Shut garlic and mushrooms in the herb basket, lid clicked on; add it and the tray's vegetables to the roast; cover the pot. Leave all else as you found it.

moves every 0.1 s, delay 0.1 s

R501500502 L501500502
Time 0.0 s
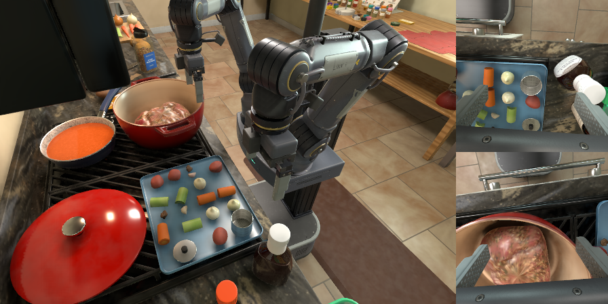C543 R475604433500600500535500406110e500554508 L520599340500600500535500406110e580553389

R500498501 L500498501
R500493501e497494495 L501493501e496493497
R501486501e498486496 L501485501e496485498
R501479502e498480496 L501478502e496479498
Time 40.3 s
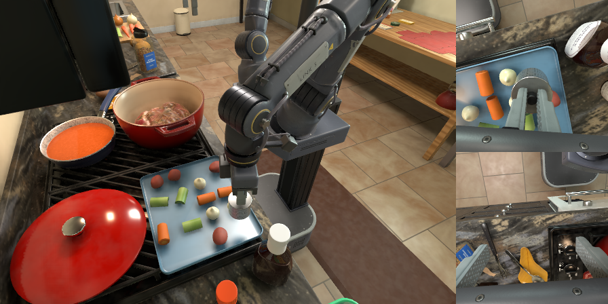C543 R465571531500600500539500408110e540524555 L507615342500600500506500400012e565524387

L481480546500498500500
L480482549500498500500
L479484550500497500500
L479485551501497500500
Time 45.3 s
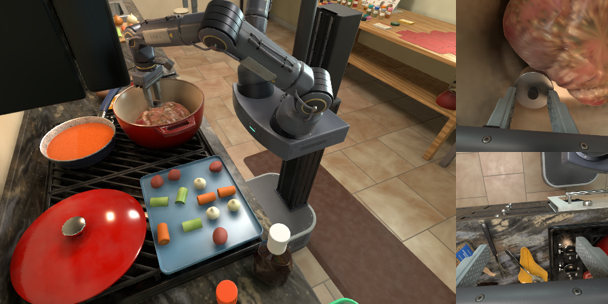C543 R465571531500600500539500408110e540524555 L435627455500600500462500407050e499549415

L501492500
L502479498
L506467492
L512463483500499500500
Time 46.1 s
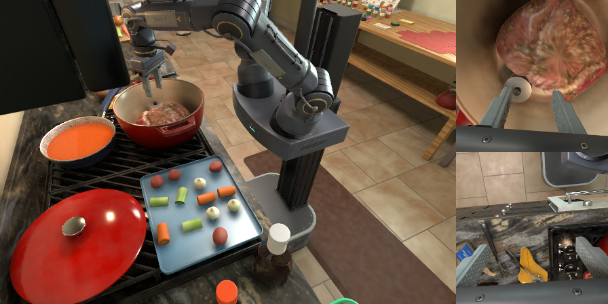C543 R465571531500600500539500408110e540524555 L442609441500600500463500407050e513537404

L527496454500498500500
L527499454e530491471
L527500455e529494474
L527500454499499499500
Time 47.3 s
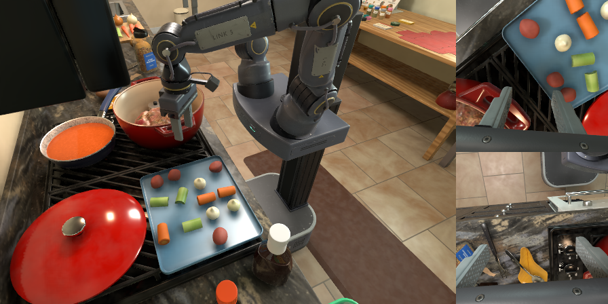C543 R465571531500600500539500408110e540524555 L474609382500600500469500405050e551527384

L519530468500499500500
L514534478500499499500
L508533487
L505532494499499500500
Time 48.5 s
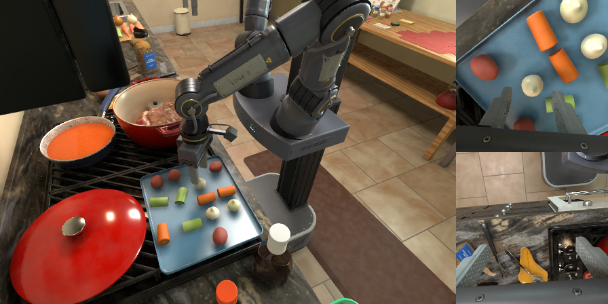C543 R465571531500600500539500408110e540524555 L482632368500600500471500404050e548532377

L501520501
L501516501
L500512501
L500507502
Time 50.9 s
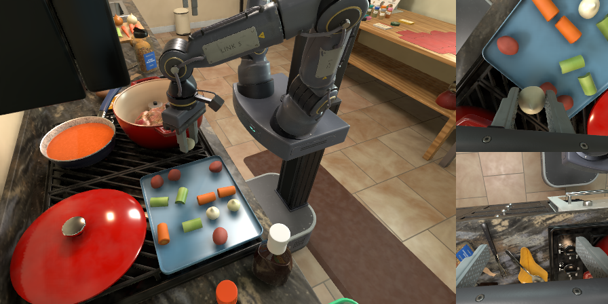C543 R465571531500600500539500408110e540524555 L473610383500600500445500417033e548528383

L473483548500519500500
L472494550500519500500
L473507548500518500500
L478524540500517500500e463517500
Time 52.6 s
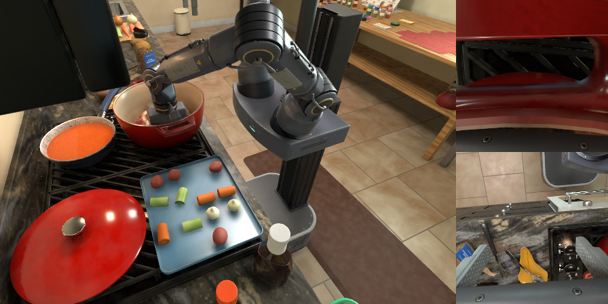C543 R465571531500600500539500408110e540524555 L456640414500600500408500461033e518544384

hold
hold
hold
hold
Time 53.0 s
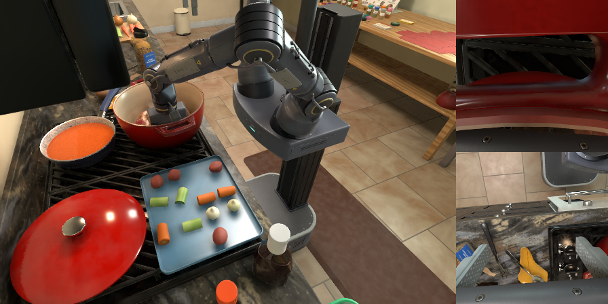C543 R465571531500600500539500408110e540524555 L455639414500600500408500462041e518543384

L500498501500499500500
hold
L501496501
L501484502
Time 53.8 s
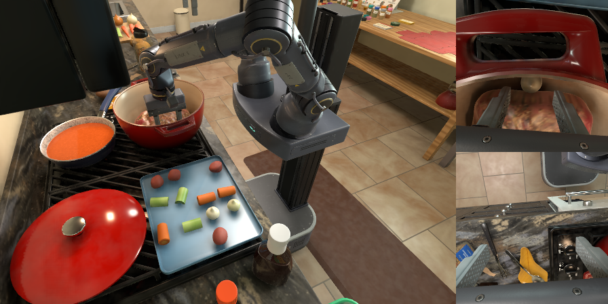C543 R465571531500600500539500408110e540524555 L456623414500600500408500461054e524538385

L508448486
L514459474
L519470464
L523486455
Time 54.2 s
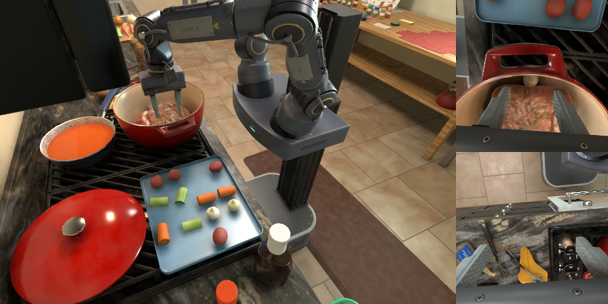C543 R465571531500600500539500408110e540524555 L460605404500600500408500461054e535532383

L525498452
L525509451
L525514451
L525517452
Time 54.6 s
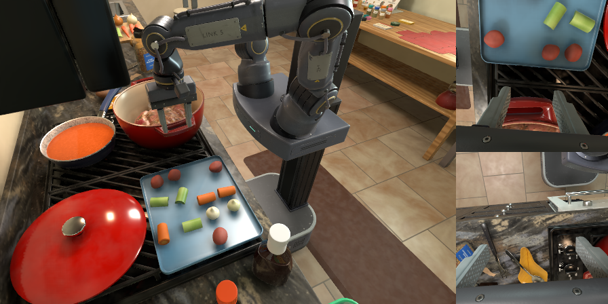C543 R465571531500600500539500408110e540524555 L470607383500600500408500461054e547530379

L525517453
L525516453
L525516452
L524516454
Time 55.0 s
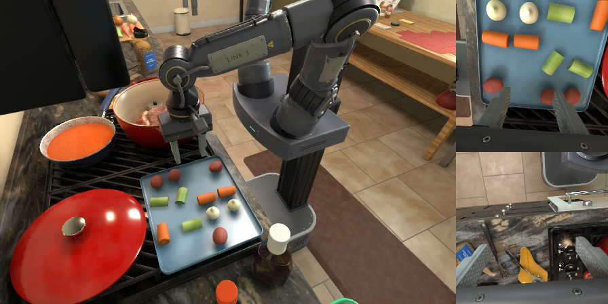C543 R465571531500600500539500408110e540524555 L480614362500600500408500461054e555531376

L524516454
L523517454e506513483
L524517454
L522517458
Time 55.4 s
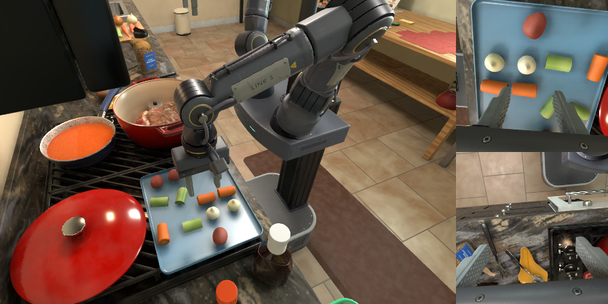C543 R465571531500600500539500408110e540524555 L490621342500600500408500461054e558535371

L519516464
L515518471
L511517479
L506510489
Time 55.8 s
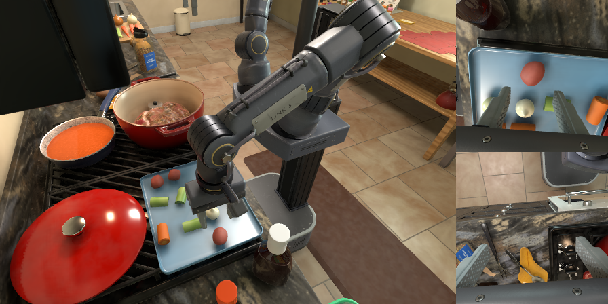C543 R465571531500600500539500408110e540524555 L496629329500600500408500461054e559539366

hold
hold
L501499502
L501501502
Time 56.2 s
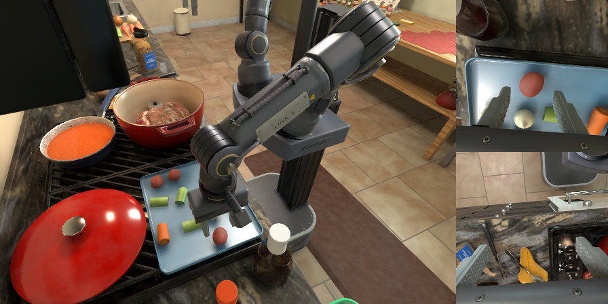C543 R465571531500600500539500408110e540524555 L496630328500600500408500461054e559539366

L501508501
L501516500
L501520500
L501519501
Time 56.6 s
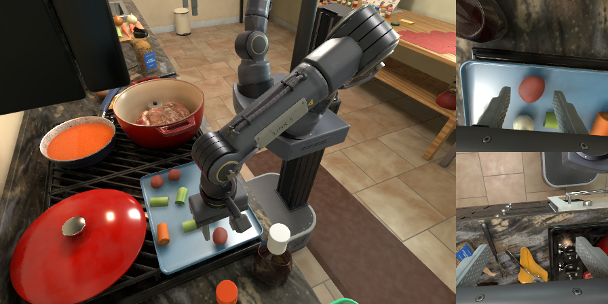C543 R465571531500600500539500408110e540524555 L497635328500600500408500461054e558541364

L501516501
L501513501
L501507502
hold
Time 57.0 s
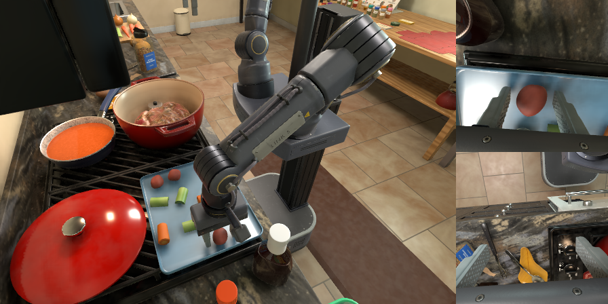C543 R465571531500600500539500408110e540524555 L497641327500600500408500461054e557543362

hold
L500499501
L500499501500500500479
hold
hold
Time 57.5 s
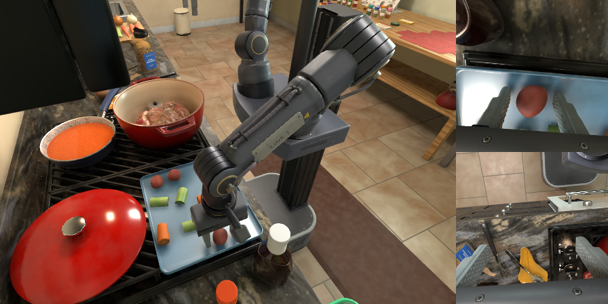C543 R465571531500600500539500408110e540524555 L497641327500600500408500461054e557543362

hold
hold
hold
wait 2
L498486507500500500506
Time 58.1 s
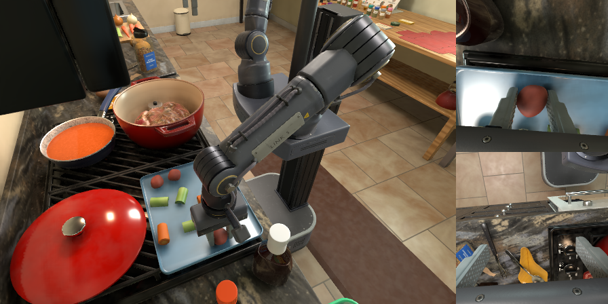C543 R465571531500600500539500408110e540524555 L497641327500600500408500461036e557543362

L494473515
L487468528
L482472539
L478475547
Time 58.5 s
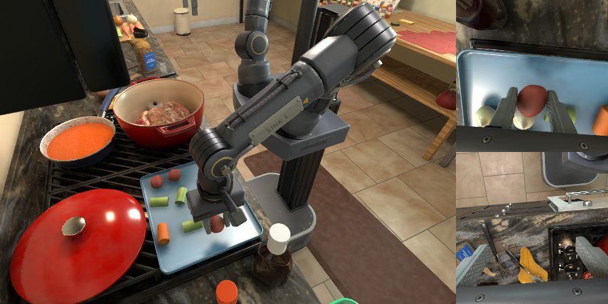C543 R465571531500600500539500408110e540524555 L493631335500600500408500461036e557537368

L478478550
L478480550
L477480551
L476480551e487498505
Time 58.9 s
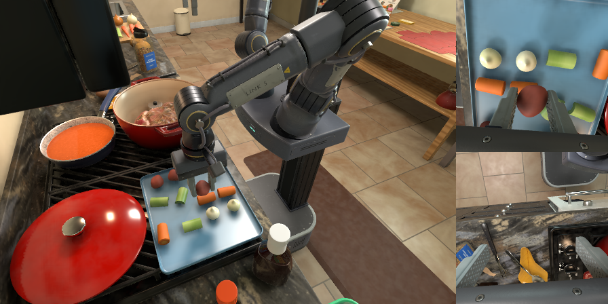C543 R465571531500600500539500408110e540524555 L484622355500600500408500461036e554533374

L476481550
L477481550
L476479551
L477480551
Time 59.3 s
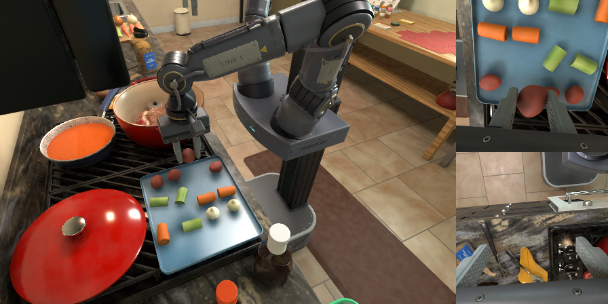C543 R465571531500600500539500408110e540524555 L474614376500600500408500461036e548531378

L476480551
L477480550
L477483551
L478496549
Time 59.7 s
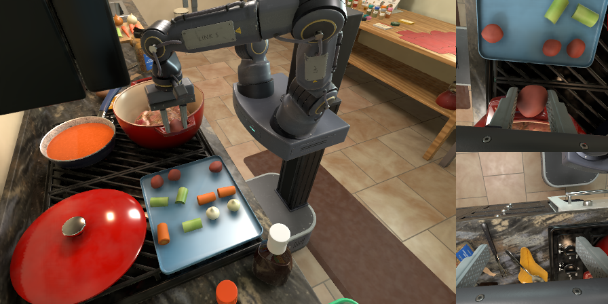C543 R465571531500600500539500408110e540524555 L464606396500600500408500461036e538531383

L480512544
L486531529
L495543513e479516494
L500546504
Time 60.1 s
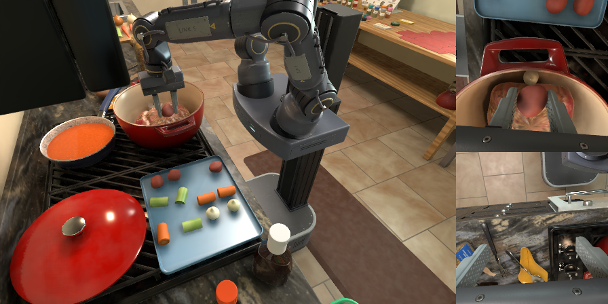C543 R465571531500600500539500408110e540524555 L457613411500600500408500461036e527536385

L501539502
L501532501
L500525501
L501514501
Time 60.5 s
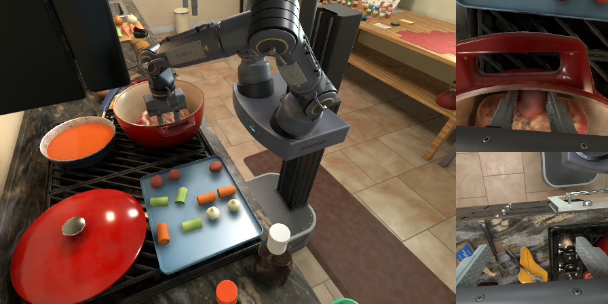C543 R465571531500600500539500408110e540524555 L457629411500600500408500461036e523540383

L501505501
hold
hold
L500499502500500500515
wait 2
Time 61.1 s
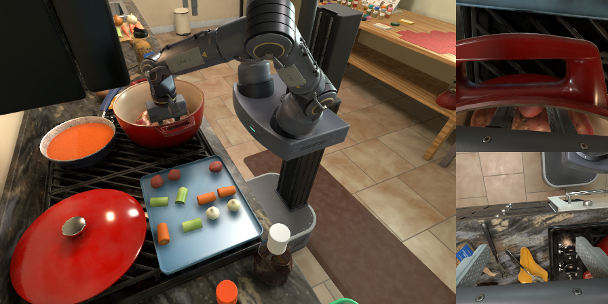C543 R465571531500600500539500408110e540524555 L457631411500600500408500461036e523540383

hold
L501500501
hold
L501497501
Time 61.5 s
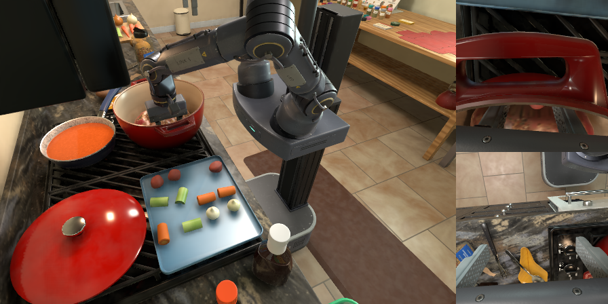C543 R465571531500600500539500408110e540524555 L457631411500600500408500461051e523540383

L501485502
L501469502500498500500
L501455501500495500500
L502449499500491500500
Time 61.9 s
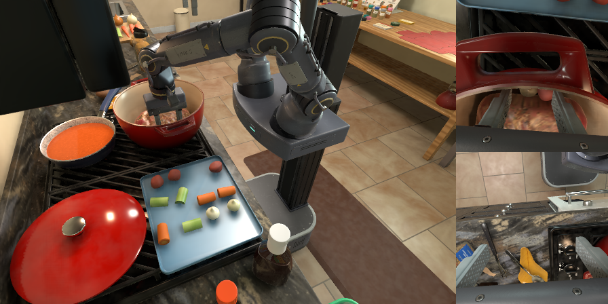C543 R465571531500600500539500408110e540524555 L457620411500600500409500458051e527537384

L506452491500488500500
L512458479499486500500
L520480466499485500500
L524502457500485500500
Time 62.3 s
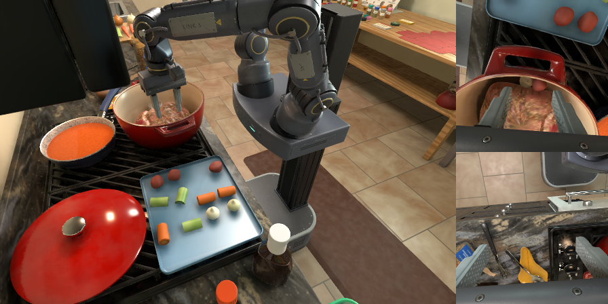C543 R465571531500600500539500408110e540524555 L461604403499600500419499442051e537531385

L527515452500484500500
L526517453500484500500
L526518454500484500500e519502488
L526518455500484500500
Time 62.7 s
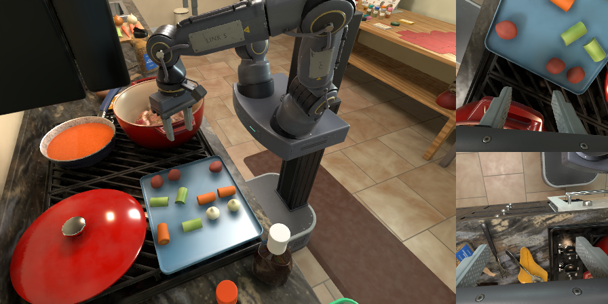C543 R465571531500600500539500408110e540524555 L472611382499600500434500425051e548529381

L526519454500484500500
L526518454500484500500
L526518454499485499500
L526517455499486499500
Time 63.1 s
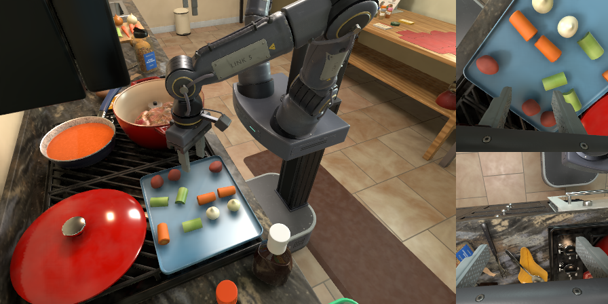C543 R465571531500600500539500408110e540524555 L482619362500600500453500411051e554530378

L523517459499488500500
L521518463500489500500
L515519473500492500500
L512519480500494500500
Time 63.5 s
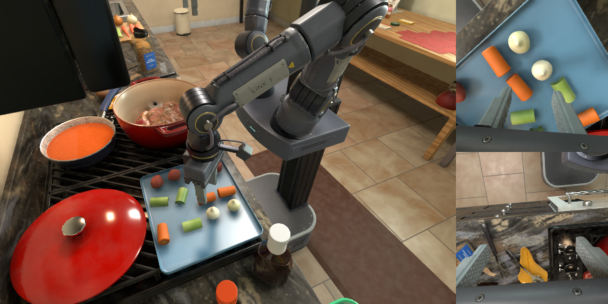C543 R465571531500600500539500408110e540524555 L490627346500600500468500405051e555532375

L507512491499497500500
L503504498
hold
hold
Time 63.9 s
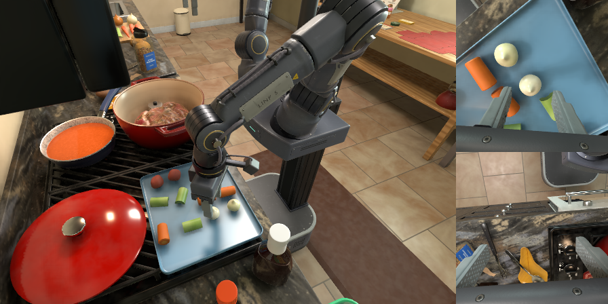C543 R465571531500600500539500408110e540524555 L492630344500600500470500404051e555533373

L501508502
L503516503500499500500
L503521503
L502520502
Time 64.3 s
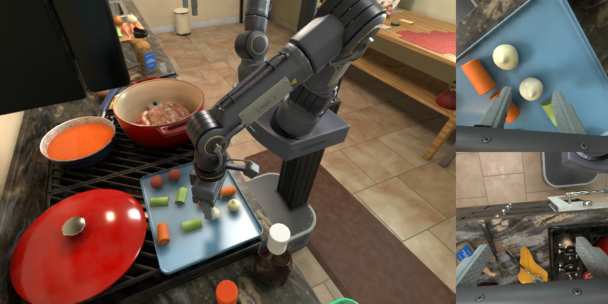C543 R465571531500600500539500408110e540524555 L493635344500600500471500404051e554534372

L501517502
L500512501
L501506502
hold
